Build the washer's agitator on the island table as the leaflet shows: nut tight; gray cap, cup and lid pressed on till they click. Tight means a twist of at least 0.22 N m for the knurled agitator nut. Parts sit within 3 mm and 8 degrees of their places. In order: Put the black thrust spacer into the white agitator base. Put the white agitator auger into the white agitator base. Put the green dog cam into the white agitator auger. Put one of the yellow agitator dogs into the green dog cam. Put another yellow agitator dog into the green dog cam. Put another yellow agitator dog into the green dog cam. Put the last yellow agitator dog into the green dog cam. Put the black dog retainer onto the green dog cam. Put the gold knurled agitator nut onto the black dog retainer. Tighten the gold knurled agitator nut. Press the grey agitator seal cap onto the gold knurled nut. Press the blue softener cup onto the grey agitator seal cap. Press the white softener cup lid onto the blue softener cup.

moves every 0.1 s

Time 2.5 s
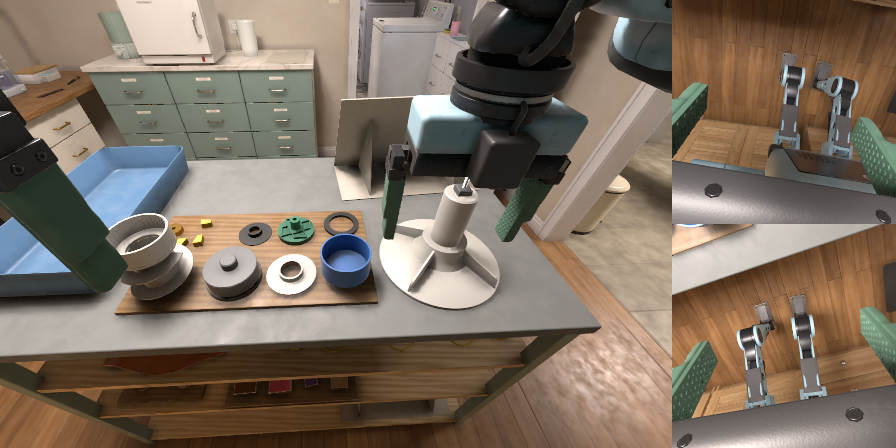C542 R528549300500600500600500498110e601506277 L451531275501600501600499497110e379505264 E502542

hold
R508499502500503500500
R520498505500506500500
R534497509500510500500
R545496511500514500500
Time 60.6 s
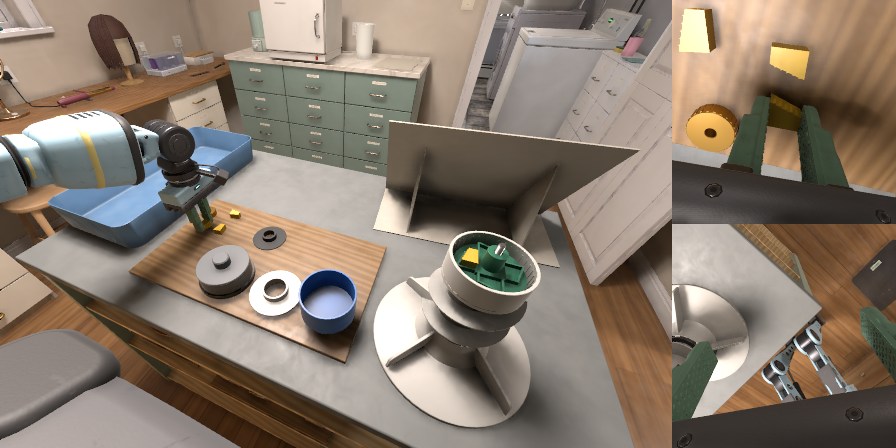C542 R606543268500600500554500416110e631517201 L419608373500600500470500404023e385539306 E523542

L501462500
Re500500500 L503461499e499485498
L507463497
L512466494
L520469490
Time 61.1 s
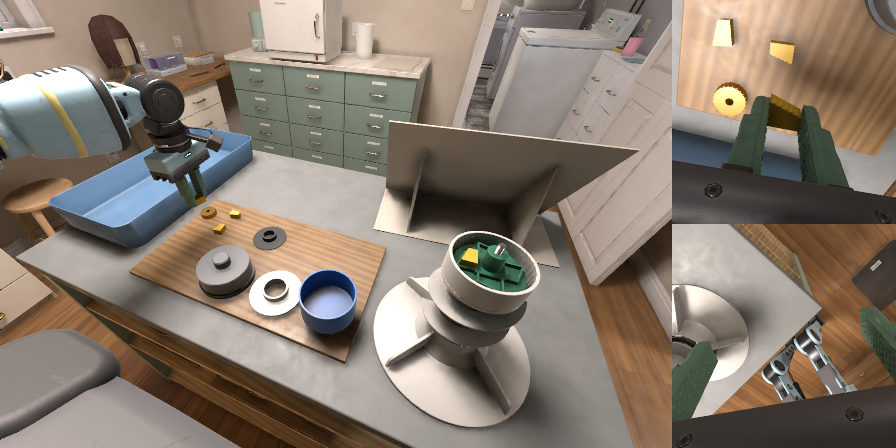C542 R606543269500600500554500416110e631517201 L423588371500600500470500404023e384533304 E523542

L529470485
L541475479500501500500e507488503
L550479474e512485506
L554482471499501500500
L556482471
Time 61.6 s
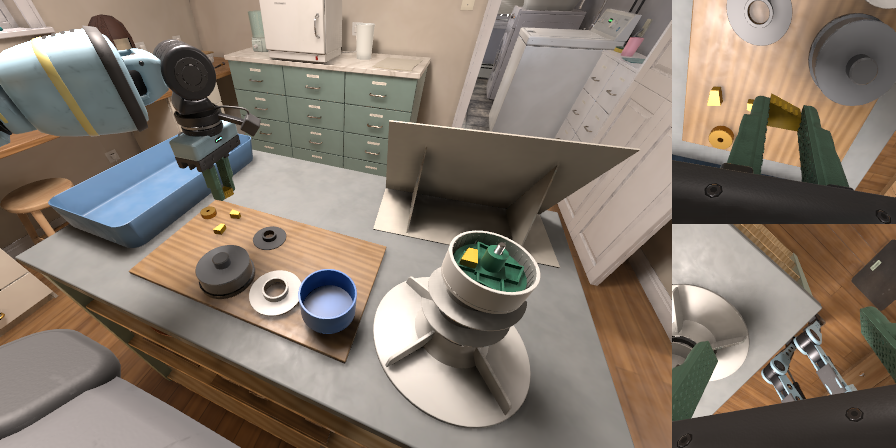C542 R606543268500600500554500416110e631517202 L447576358500600500469500405023e389526306 E523542

L557483471500501500500
L557483470e528484512
L556483470e532480511
L556483471499501499500e535480510
L556484471
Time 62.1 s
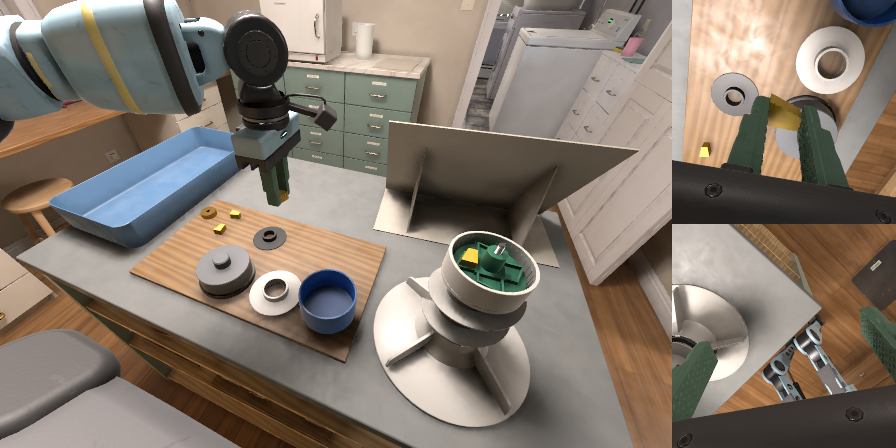C542 R606543269500600500554500416110e631517202 L478566342500600500468500405023e405517313 E523542

L556483471500501500500
L556483471500501500500e546483506
L556483471500501500500e548482502
L556482471e550483499
L556483471500501499500e552486497
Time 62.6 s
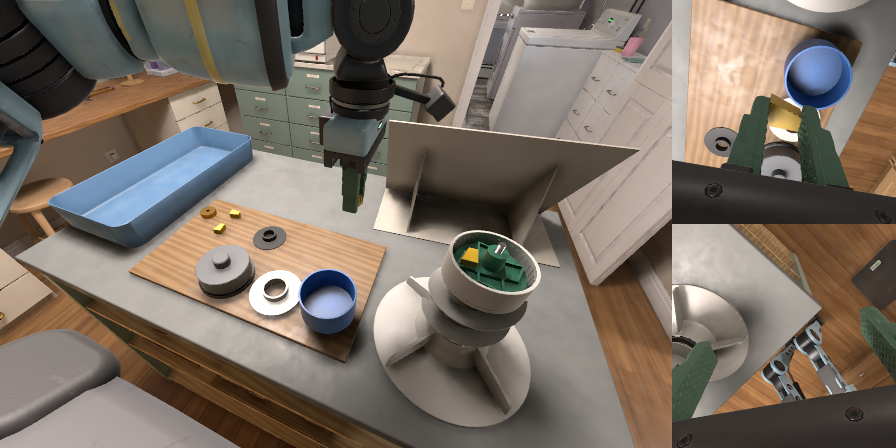C542 R606543268500600500554500416110e631517202 L509557326499600500466500406023e431508315 E523542

L556483472500501499500e552487493
L557483471e555489489
L557483471500501500500e556490484
L556484471501502499500e555491480
L555489472e554497478
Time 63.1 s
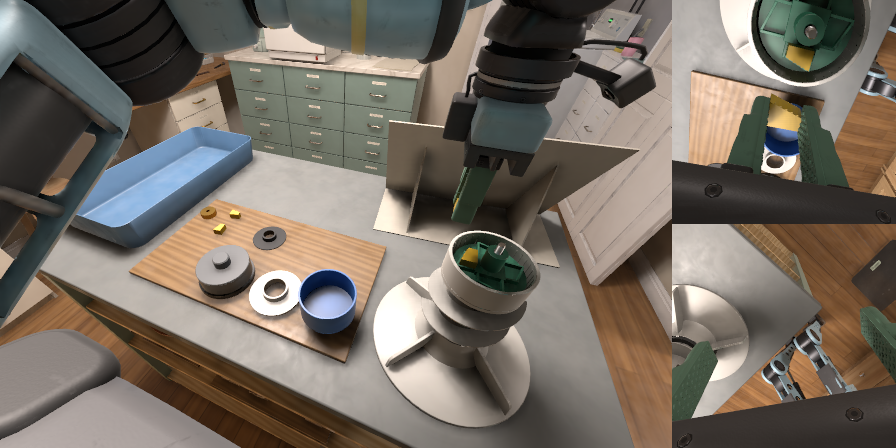C542 R606543268500600500554500416110e631517202 L540548310500600500464500407023e461502308 E523542

L551495474e551501477
L537505481
L522513489
L510521496
L503525499500501500500
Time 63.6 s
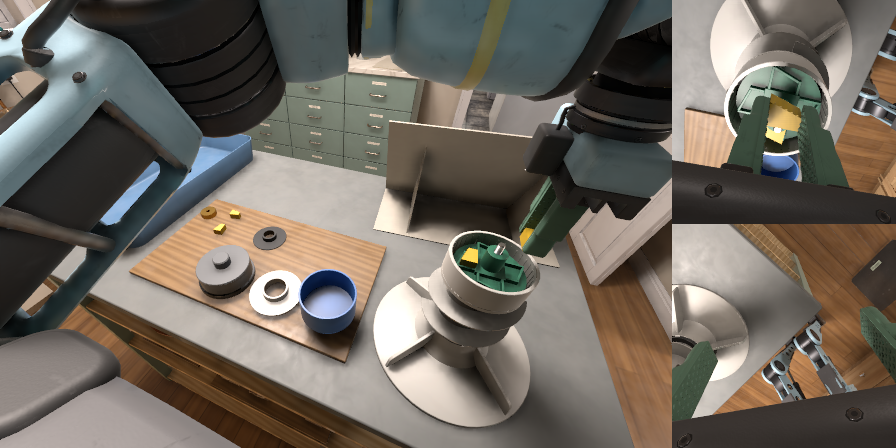C542 R606543268500600500554500416110e631517201 L555554302500600500464500407023e478505301 E523542

L501526499
L500523499e499506504
L500514500
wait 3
L500500500
L500501500
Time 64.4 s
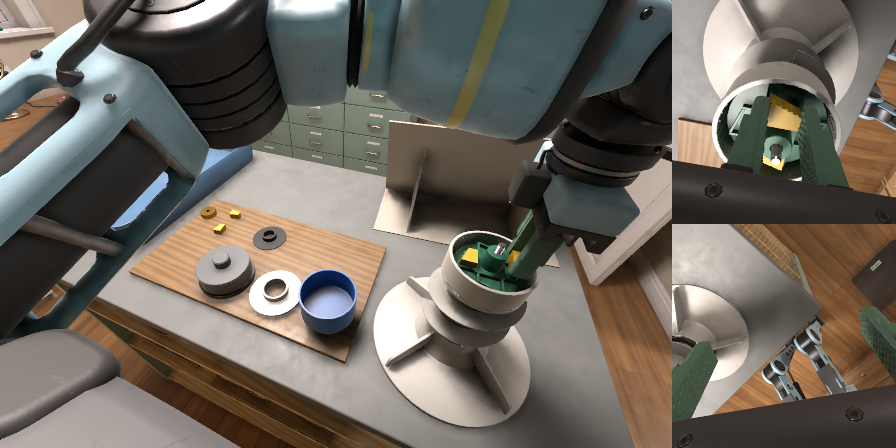C542 R606543268500600500554500416110e631517201 L555562302500600500463500407023e478508303 E523542

L500503500
L500504500
L500506500
L499507500
L499506500
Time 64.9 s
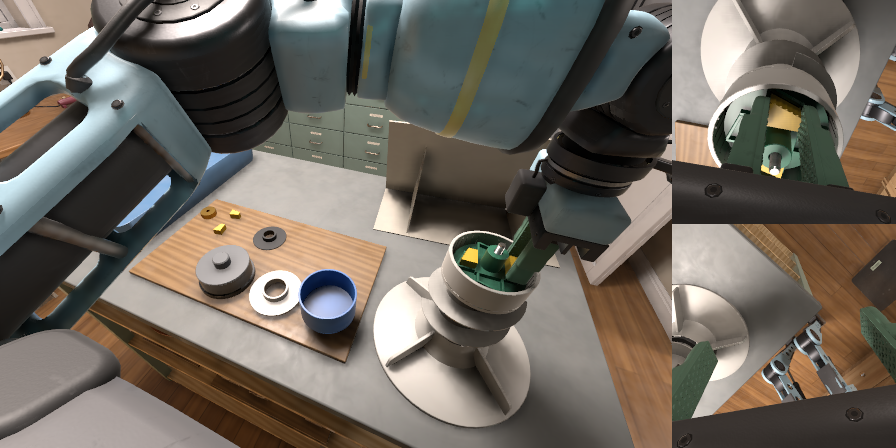C542 R606543268500600500554500416110e631517201 L555564302500600500463500407023e478509304 E523542

L500504500
hold
L500501500
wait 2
L500501500500500500510
L500501500500500500507
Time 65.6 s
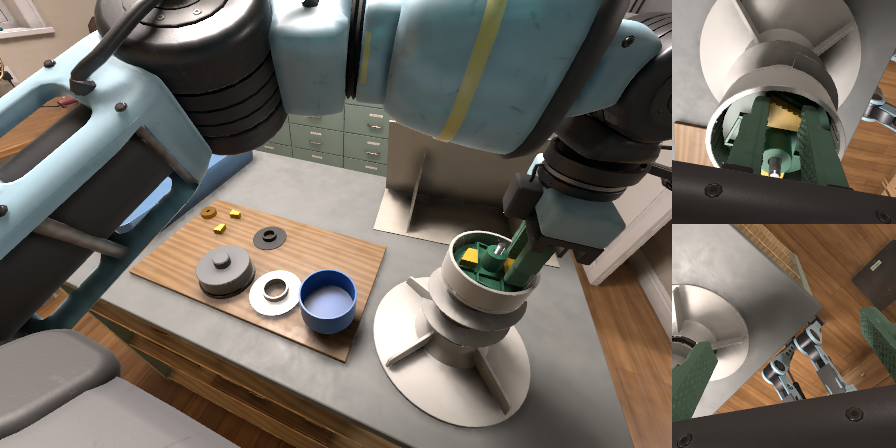C542 R606543268500600500554500416110e631517202 L555565302500600500463500407024e478510304 E523542

hold
hold
hold
hold
L499488500
L498475501
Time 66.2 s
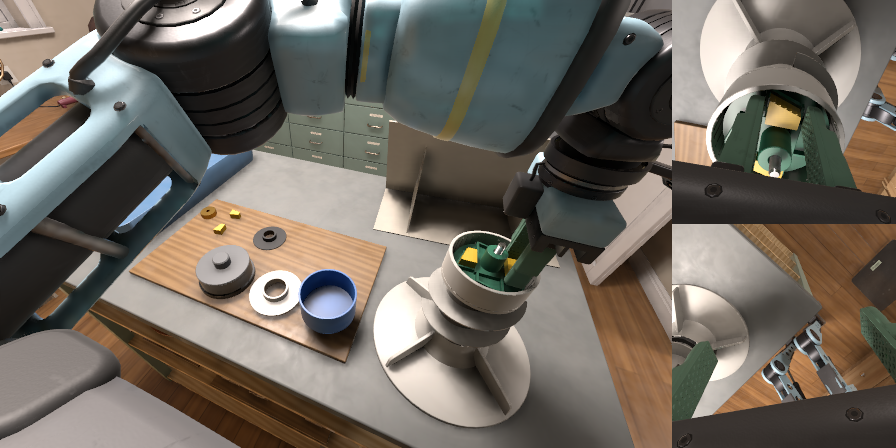C542 R606543268500600500554500416110e631517201 L555563302500600500463500407030e478509303 E523542

L495471503
L490475506500500500508
L482481511e482488504
L472490515500499500500e473489509
L460503521499498500500e461498518
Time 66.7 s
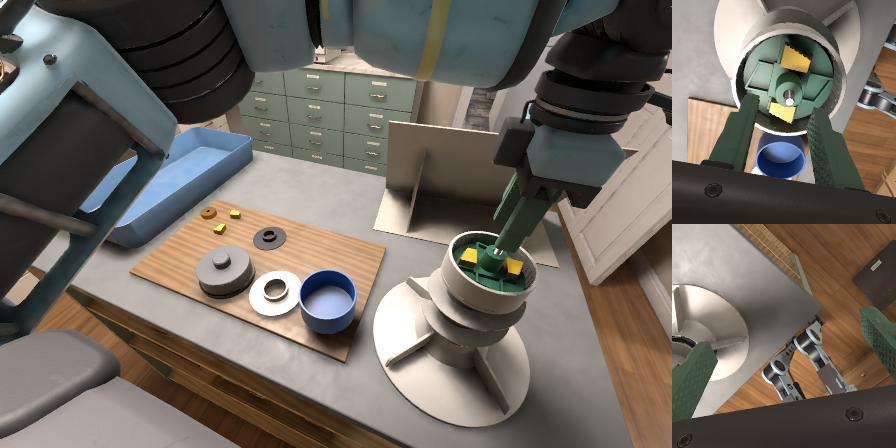C542 R606543269500600500554500416110e631517202 L547552307500600500463500407038e470503305 E523542

L451514526499498500500e451504522
L446521530500498501500e448508521
L445523530500498501500e447512518
L445523529500498500500e447513514
L445523529499498500500e448514510
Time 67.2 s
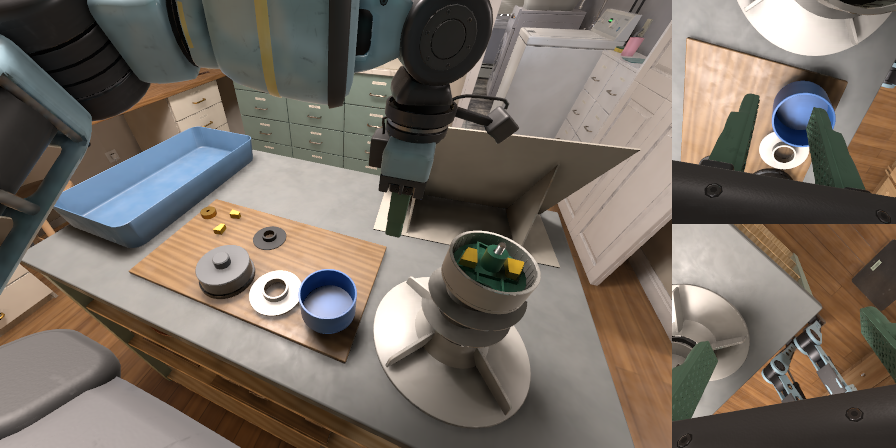C542 R606543268500600500554500416110e631517201 L518562322500600500467500406038e441508315 E523542

L445523529499498500500e450515506
L446523529500498501500e451518503
L446523530500498501500e453517499
L446523530500498500500e456516496
L445523529500498500500e456517493
